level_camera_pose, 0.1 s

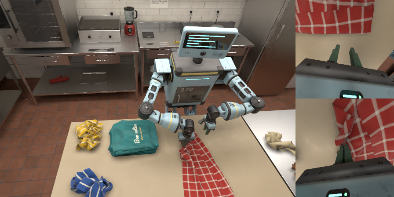R 304 1140 772, 1 100 -2, 99 -1 11, 2. L 475 1087 859, 0 100 -1, -11 1 99, 32. Base. Camera 2004, 2 67 75, 100 -3 0
R576785443501600498599499511002 L619772465500600499489501599032 B500500500

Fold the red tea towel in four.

R570783443500600499599500511000
